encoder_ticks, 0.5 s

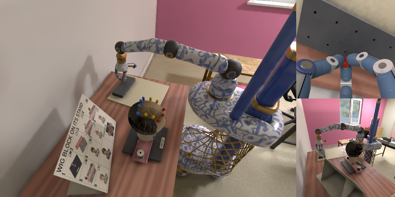R joints -20 73 -19 36 20 70 -87, 703 170 74, 5 2 -100, -10 100 1, 5, tips 0 -11 145, 10 5 145, -8 5 145. Torso joints 516. Base. Camera 48 861 823, 37 -60 -71, -84 -54 2
1817,2874,1831,2455,2271,2846,1060,5,0,-11,145,10,5,145,-8,5,145,516,0,0,2048

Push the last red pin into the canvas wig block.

1722,2661,1806,2829,2341,2679,1111,11,0,7,134,-14,-9,128,14,-9,128,518,0,0,2048
